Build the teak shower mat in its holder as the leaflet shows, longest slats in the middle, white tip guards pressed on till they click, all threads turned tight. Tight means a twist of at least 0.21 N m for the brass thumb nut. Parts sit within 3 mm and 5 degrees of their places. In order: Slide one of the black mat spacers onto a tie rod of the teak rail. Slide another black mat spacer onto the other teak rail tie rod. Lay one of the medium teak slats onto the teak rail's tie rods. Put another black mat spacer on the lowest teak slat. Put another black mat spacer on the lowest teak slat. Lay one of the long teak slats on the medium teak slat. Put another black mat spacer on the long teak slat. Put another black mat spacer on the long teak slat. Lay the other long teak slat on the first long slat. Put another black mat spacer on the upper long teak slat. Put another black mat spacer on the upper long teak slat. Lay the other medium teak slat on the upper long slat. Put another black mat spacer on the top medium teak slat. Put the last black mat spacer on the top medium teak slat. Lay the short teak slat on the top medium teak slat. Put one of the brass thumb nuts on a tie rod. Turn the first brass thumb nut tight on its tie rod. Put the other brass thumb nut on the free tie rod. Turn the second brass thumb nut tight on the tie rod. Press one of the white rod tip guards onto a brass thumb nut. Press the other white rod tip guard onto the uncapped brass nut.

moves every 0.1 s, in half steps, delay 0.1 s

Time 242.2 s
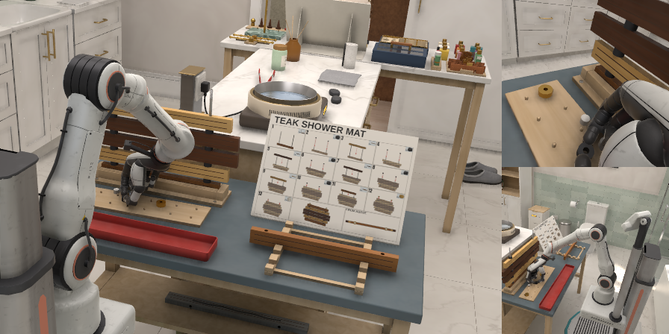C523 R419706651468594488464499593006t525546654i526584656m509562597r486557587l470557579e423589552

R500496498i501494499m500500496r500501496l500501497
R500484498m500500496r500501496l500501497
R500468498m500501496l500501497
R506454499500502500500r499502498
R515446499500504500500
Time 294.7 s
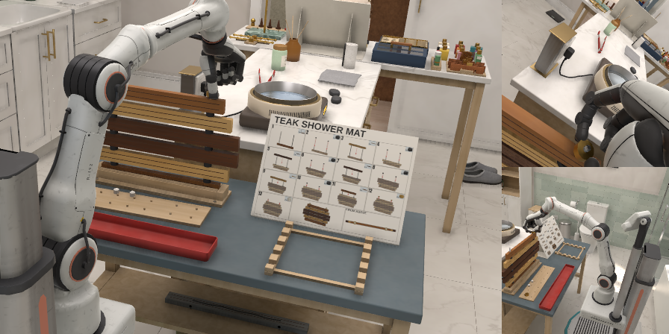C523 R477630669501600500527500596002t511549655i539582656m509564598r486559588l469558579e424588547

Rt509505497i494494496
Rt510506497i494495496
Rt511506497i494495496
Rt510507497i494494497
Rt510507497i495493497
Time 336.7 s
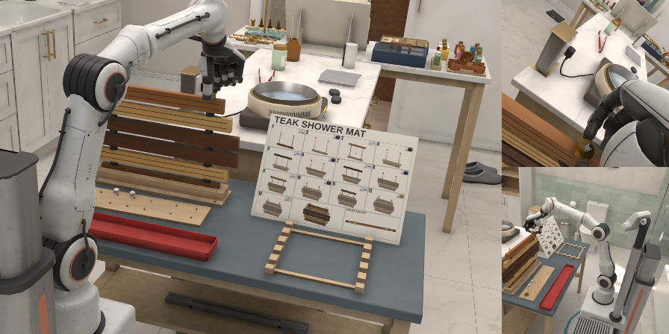C523 R477631669501600500526500596017t520540655i530591656m509564598r486559588l469558579e424588547

Rt490506500i510494500
Rt497507499i503493499
Rt504509499i497491498
Rt507511498i494490497
Rt507507499
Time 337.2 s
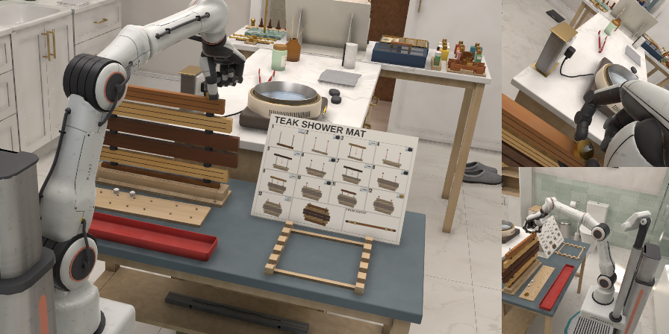C523 R477631669501600500527500596003t510549654i540582655m509564598r486559588l469558579e424588547

Rt507506498i495494497
Rt508505498
Rt509505497i494495496
Rt510505497i494495496
Rt510506497i493495496
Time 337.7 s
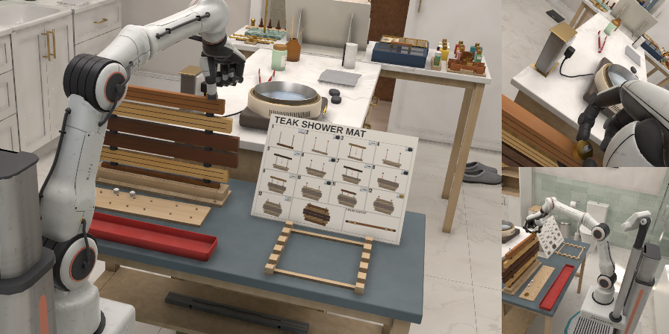C523 R477631669501600500527500596005t514547655i535583656m509564598r486559588l469558579e424588547

Rt510507497i494494497
Rt510507497i495494497
hold
Rt504498500i498502500
Rt502495500i499505500
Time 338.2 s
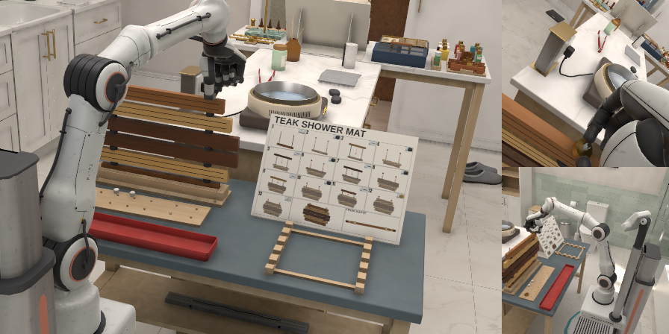C523 R478631669501600500527500596009t523545655i526586656m509564598r486559588l469558579e424588547

Rt501494500i500505500
Rt497497500i504503500
Rt490500500i509500500
Rt486504500i513496500
Rt487506500i512494500
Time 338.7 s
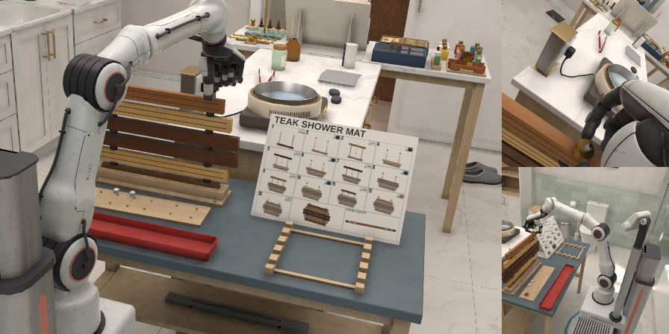C523 R477631669501600500526500596016t517540655i532590656m509564598r486559588l469558579e424588547

Rt494507499i506494499
Rt501509498i499492498
Rt506511498i494490497
Rt508508499
Rt507506499i495493497
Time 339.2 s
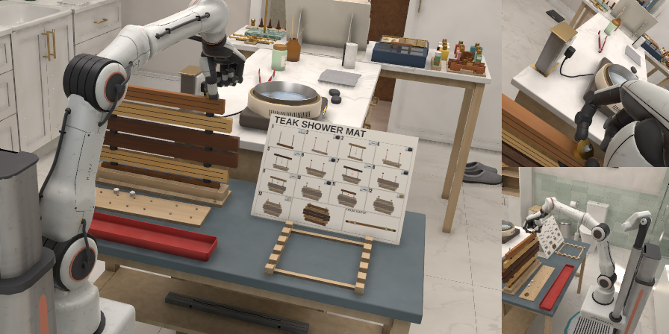C523 R477631669501600500527500596002t510549654i539582655m509564598r486559588l469558579e424588547

Rt508505498i495494497
Rt508505497i494494496
Rt509505497i494494496
Rt510506497i494495496
Rt511507497i495495497
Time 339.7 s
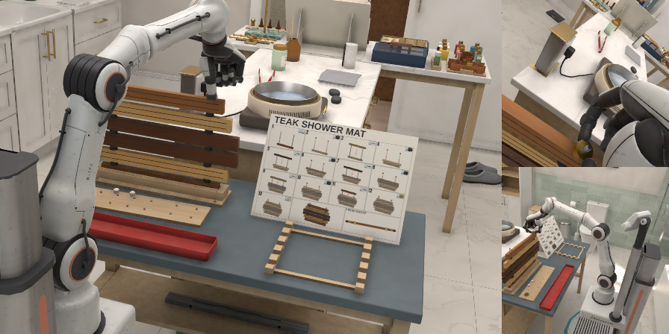C523 R477631669501600500527500596006t515546655i533584656m509564598r486559588l469558579e424588547

Rt510507497i495494497
Rt509508497i496493497
Rt504499500i497501500
Rt502496500i499504500
Rt501494500i500506500
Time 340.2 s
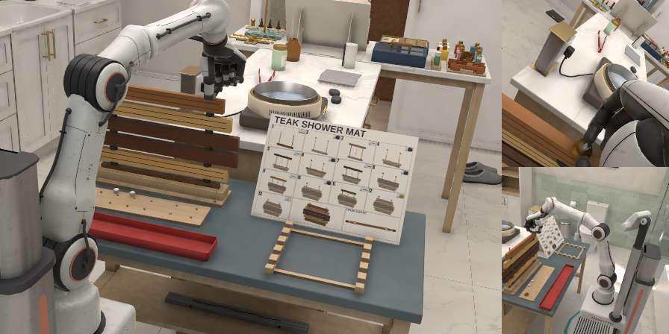C523 R478631669501600500527500596010t523544655i525587656m509564598r486559588l469558579e424588547

Rt499496499i502504499
Rt493499500i507501500
Rt488503500i512497500
Rt486506500i513494500
Rt491506500i509494500
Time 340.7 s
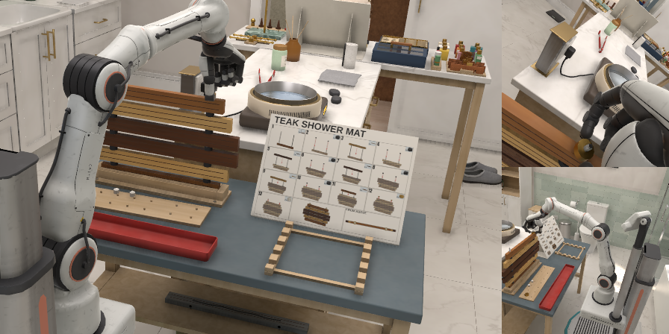C523 R477631669501600500526500596014t514541655i536589656m509564598r486559588l469558579e424588547

Rt498508499i501493499
Rt505510498i496491497
Rt507510497i494490496
Rt507506498i495493497
Rt507505498
